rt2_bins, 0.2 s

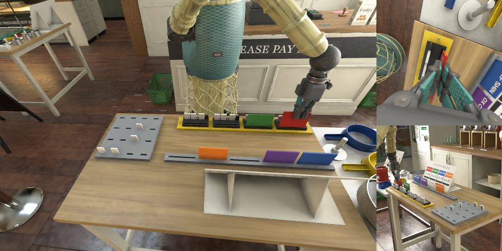R 671 288 893, 11 -5 -99, 99 -11 12, 4. Base. Camera 1239 -171 1408, -72 -2 -69, 2 100 -6

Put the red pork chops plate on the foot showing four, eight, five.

0 125 132 127 129 128 128 255 128 128 128
